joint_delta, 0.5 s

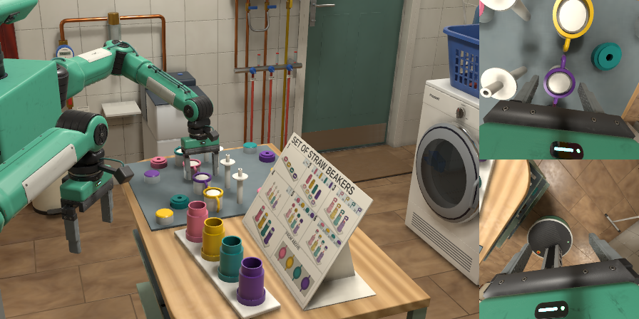R joints 100 68 -82 140 -74 98 -94, 362 -268 270, 0 0 -100, -21 -98 0, 110. L joints 78 81 -95 116 84 -69 152, 466 424 68, 7 -12 -99, -89 -45 0, 76. Torso joints 648. Base. Camera 737 -1224 873, -8 91 -41, 99 10 2

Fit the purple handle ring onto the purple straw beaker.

L493498504499498502501460
